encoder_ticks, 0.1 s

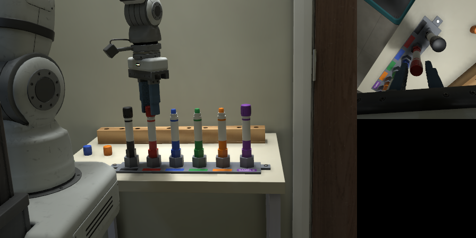R joints 22 10 133 0 37 -155, 393 -135 148, 0 0 -100, 73 68 0, 32. Torso joints 536. Base. Camera -590 -374 353, 96 17 -23, 16 -99 -5
2298,2161,3560,2045,2472,287,32,536,0,0,2048

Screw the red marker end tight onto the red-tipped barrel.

2298,2161,3560,2044,2472,174,15,536,0,0,2048
